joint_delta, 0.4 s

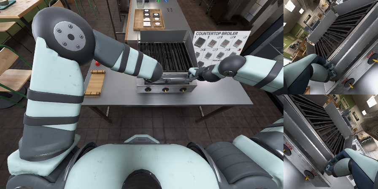R joints 135 59 47 124 58 20 -33, 490 -289 923, 5 -6 -100, 100 -2 5, 0, tips 12 36 103, 14 44 105, 5 38 53, -8 37 47. L joints 133 -11 52 103 50 5 23, 491 -57 917, 5 -4 -100, -100 -1 -4, 0, tips 12 -35 104, 19 -44 105, 5 -45 105, -8 -37 47. Torso joints 671. Base. Head 0 60. Camera 121 -2 1386, 49 0 -87, 0 -100 0

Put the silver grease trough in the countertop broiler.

R497500499503494510498500t507533478i509465474m500500500r500500500 L497497499502496515505500t508465477i495522487m499516490r500500500 B500500500
